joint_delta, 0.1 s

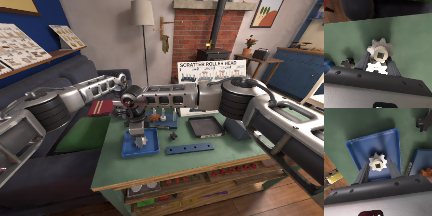R joints 91 -3 -99 75 -87 82 -19, 426 86 31, 0 0 -100, 99 12 0, 50. L joints 84 16 -87 38 -95 86 103, 614 197 19, 0 0 -100, 99 -15 0, 44. Torso joints 346. Base. Head -1 36. Camera 128 -1 415, 80 -1 -59, -2 -100 0

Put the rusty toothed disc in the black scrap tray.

R510504508497508510493505 L502502501505500502502488 E501500
